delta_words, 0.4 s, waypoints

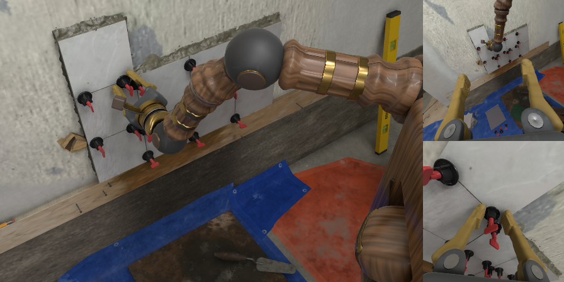R -202 643 814, -55 0 84, 69 -56 45, 32. L -24 579 255, -20 7 98, 98 7 19, 100. Camera 1373, 0 72 70, 100 0 0

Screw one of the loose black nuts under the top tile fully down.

R right 1 down 5 away 2 tipaway 16 tipright 25 L right 0
